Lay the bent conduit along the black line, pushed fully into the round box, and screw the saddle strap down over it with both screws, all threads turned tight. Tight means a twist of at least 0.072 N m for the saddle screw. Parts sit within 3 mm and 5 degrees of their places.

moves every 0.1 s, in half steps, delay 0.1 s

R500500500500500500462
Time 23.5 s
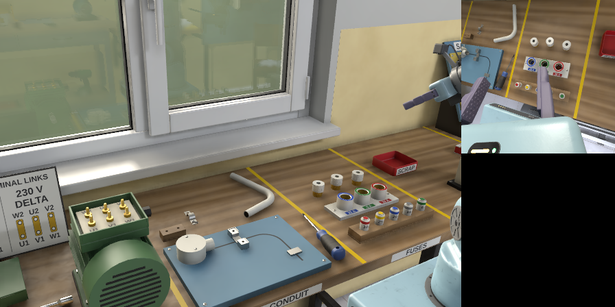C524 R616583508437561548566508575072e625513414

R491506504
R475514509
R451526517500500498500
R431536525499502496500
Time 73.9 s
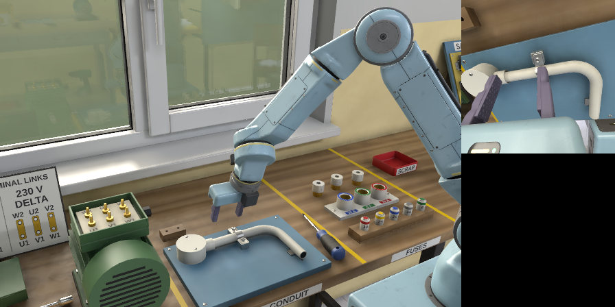C524 R507636473483596523589505546053e574531454

R498476500
hold
hold
hold
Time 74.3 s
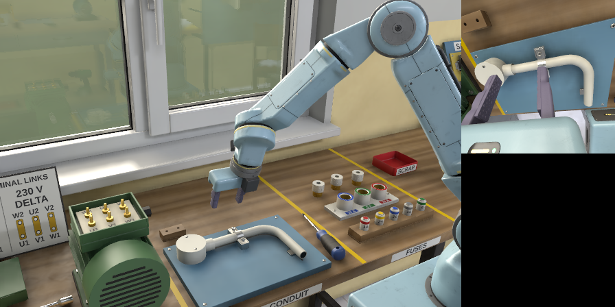C524 R506633473484596523589504546053e576530454

B500499500
B500492500
B500479500
B500464500
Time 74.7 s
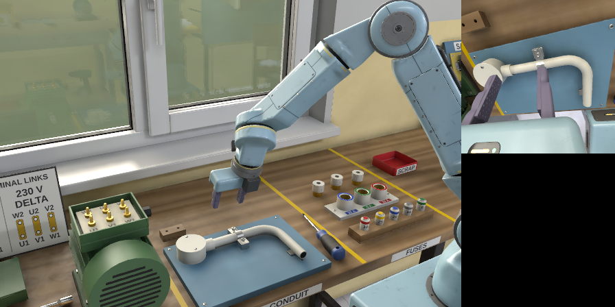C524 R511633475484596523589504545053e579530456

B499453500
B499446501
B500444501
B499447500
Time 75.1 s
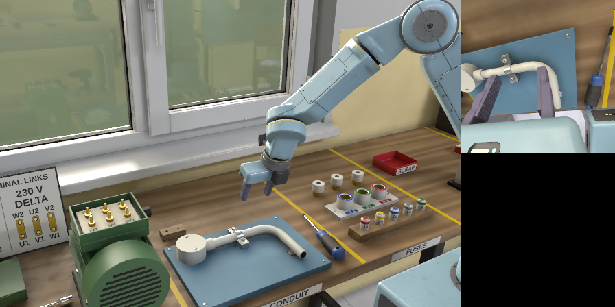C524 R530633485484596523589504546053e599530466

B499456500
B500468500
B500482500
hold
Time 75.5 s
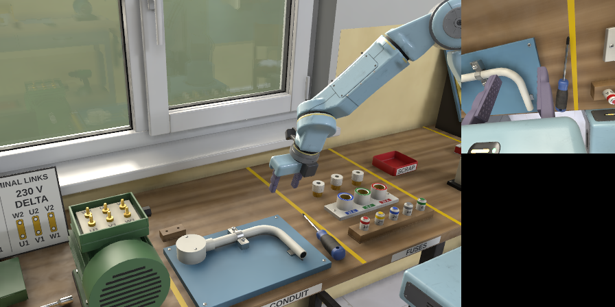C524 R543633492483596523589505546053e612530473

hold
hold
hold
hold
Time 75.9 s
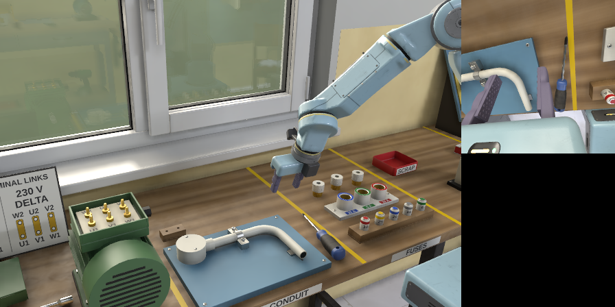C524 R543633491484596523589504546053e612530473

hold
R495498487507500504500
R490496471515502508500
R492492455522502509500
R498490448530502513500e491486424
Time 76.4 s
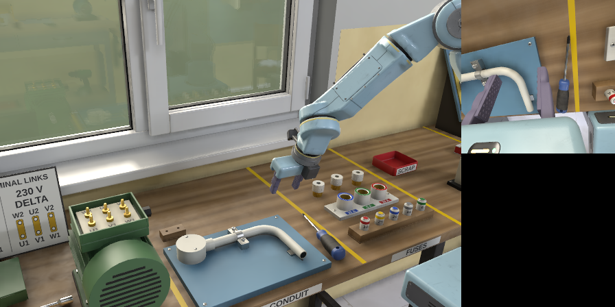C524 R541633487481593530589504545053e610529464

R505492444533502516500e495488417
R515492446535504516500
R525494446535504516500
R535494445541504518500
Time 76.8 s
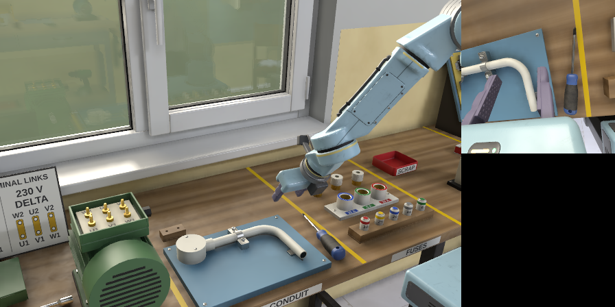C524 R544631476472581552590503544053e609527447

R544496442545504519500
R552500444544504521500
R559504448546502521500
R567512452547502519500
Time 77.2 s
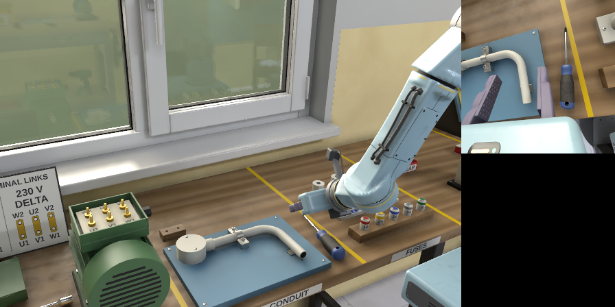C524 R556631462462551577590502543053e606530430

R572520457545504519500
R574530464543504518500
R570542471542504516500
R559558483534502512500
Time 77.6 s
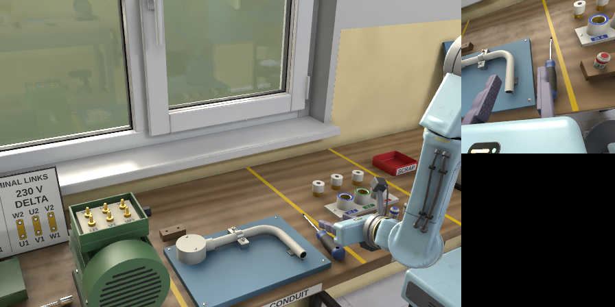C524 R571636454459518589591501542053e594546407

R543568493524502510500
R524560503515502506500
R509542506
R501520504
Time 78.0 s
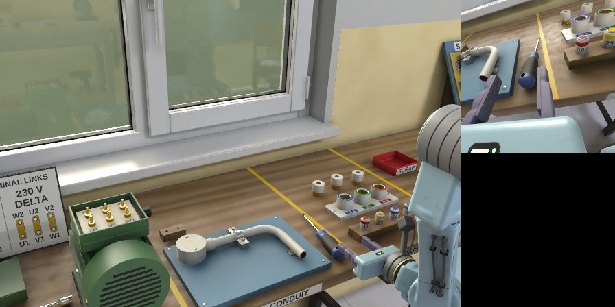C524 R577648454459505591591500542053e584567396

hold
R500502500
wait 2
R500502500
R499514504
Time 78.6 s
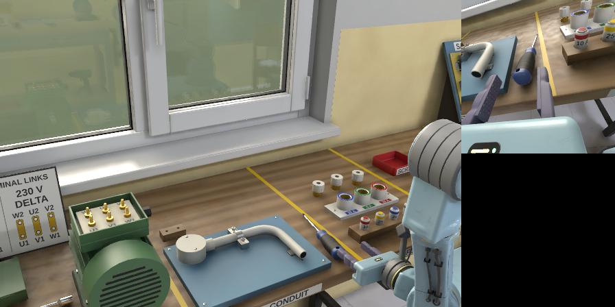C524 R577649454459505591591500541053e583568396

R501526506
R498530508
R498528510500498500500
R498516508
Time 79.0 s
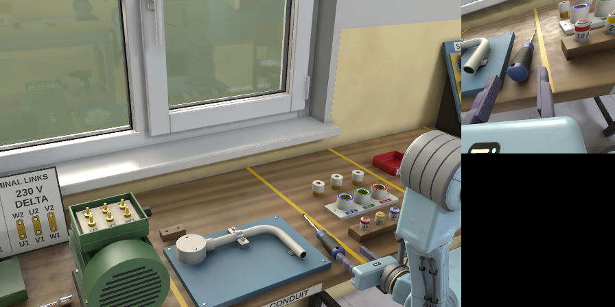C524 R577655456458505591591499542053e579575396

hold
hold
hold
hold
R494502509
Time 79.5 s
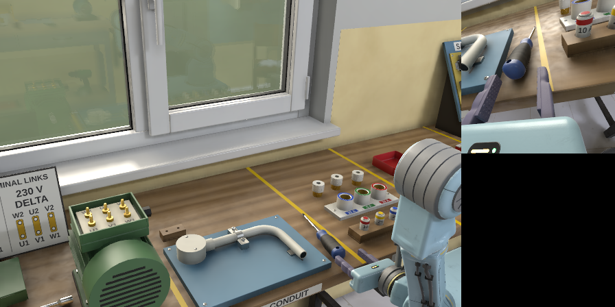C524 R576656456458505591591499542053e579575396

R487504520
R485504529
R486502532500500502500
R487502528
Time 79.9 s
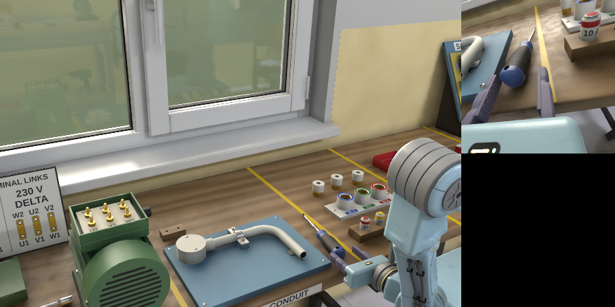C524 R574657462458505591591500542053e577576399

R489502520
R495500511
R499500504
hold
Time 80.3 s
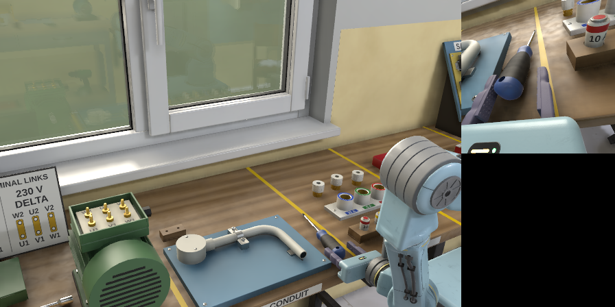C524 R572657465458505591591500542053e575577401

hold
R500500500500500500460
R500500500500500500460
R500500500500500500460
R500500500500500500460
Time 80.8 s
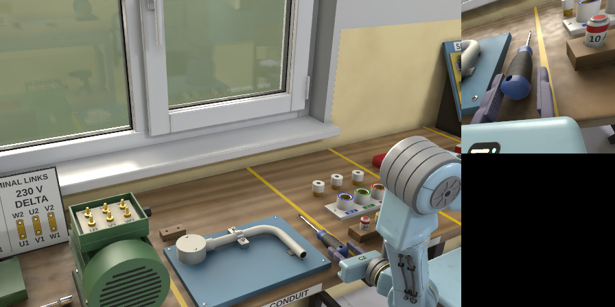C524 R572657465458505591591500542034e575577401

R500500500500500500466
hold
hold
hold
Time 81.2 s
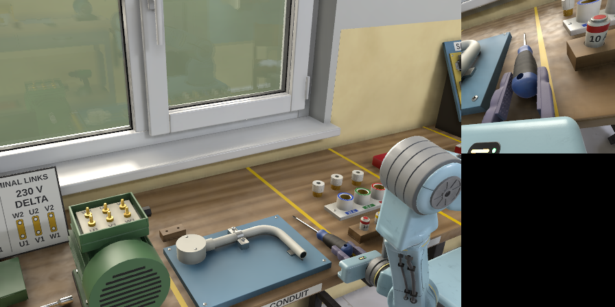C524 R572657465458505591591500542033e575577401

R500490500
R498472500
R492446500497500497500
R480422499491500496500
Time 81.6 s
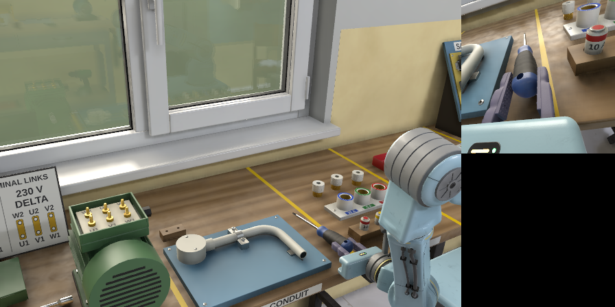C524 R571651464458507591591500542033e579569402

R467412501483500492500e574364544
R459416501479500491500e590370537
R451420499474500490500e600382538
R443422497468500488500e599392558
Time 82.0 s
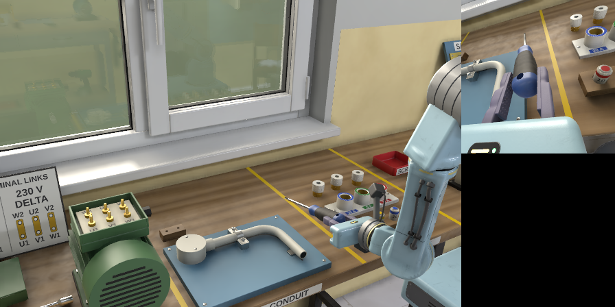C524 R561631464460527588591500541033e597541411

R437426498463504491500
R433430497454510504500
R431436494445520518500
R433442497439534531500
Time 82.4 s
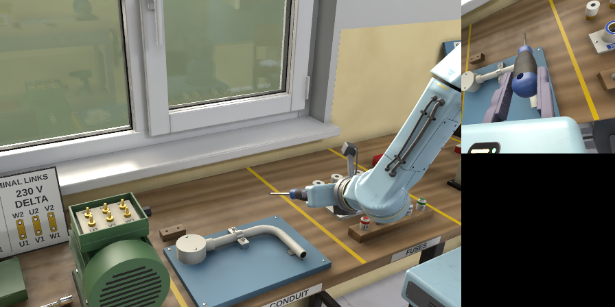C524 R547616464466556576594520527033e614525427

R437450496438544539500
R446460496442550538500
R450466495447554535500
R454474495452556532500
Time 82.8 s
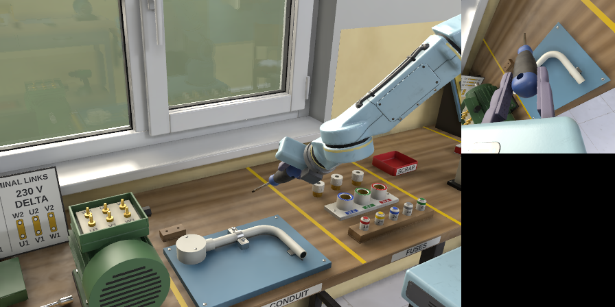C524 R536608463473575561588545483033e616523435

R460480495454558530500
R462482495457560527500
R462482495460562523500
R460484495460568523500
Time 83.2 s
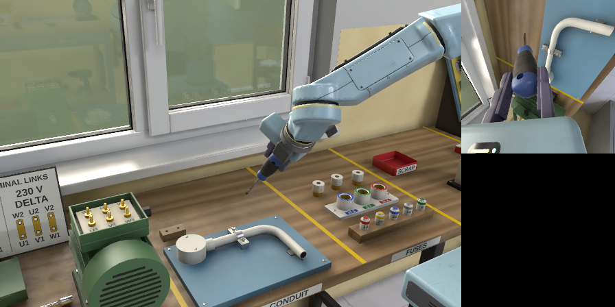C524 R526604461482589542552545428033e611525439

R460486495460574522500
R460490495461580518500
R460492495462584514500
R458494494460590511500
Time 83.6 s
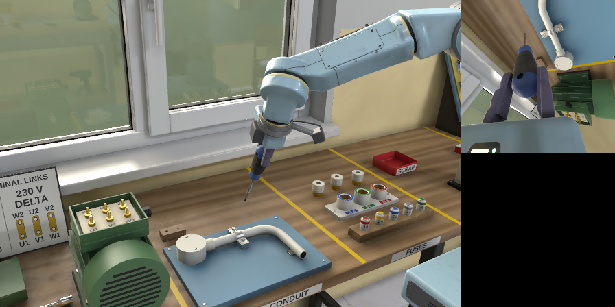C524 R517601460491597523492523403033e602531442

R458496494463594508500
R460504495467594501500
R466510494472582498500
R476518497480562497500
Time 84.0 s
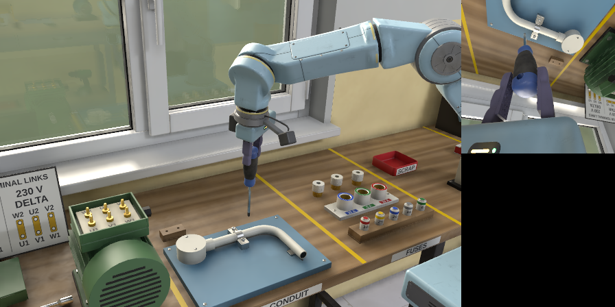C524 R509603459499600503433502426033e591540445

R486518499488538497500
hold
R498502501500504500500
hold
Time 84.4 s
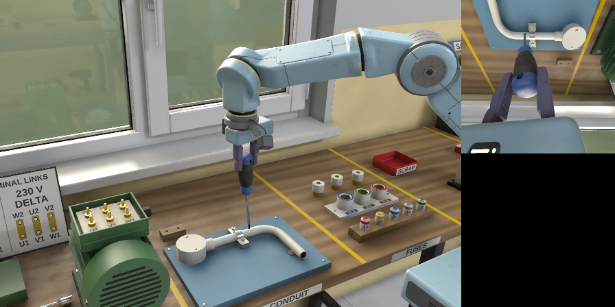C524 R508605459500600500425500434033e588543446

hold
hold
R500502500493500503500
R500506502488500507500
R499506504487500511500
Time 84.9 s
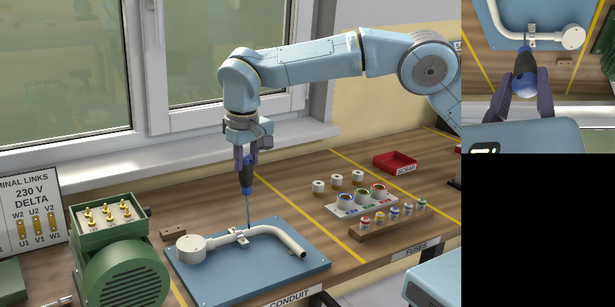C524 R508605459499600497424497435033e589542448

R500502502489500510500
R500500500492500506500
hold
R500500500
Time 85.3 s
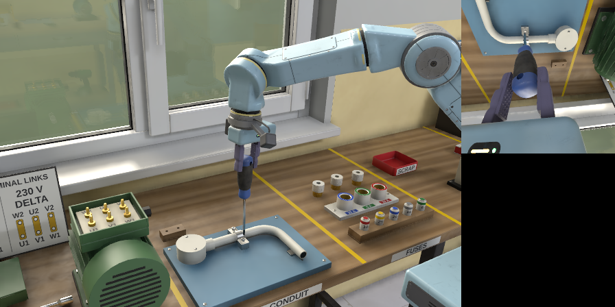C524 R508606459492599490425488435033e591541450

hold
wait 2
R500512502
R499524504500508500500
R497518505500544500500e496504481
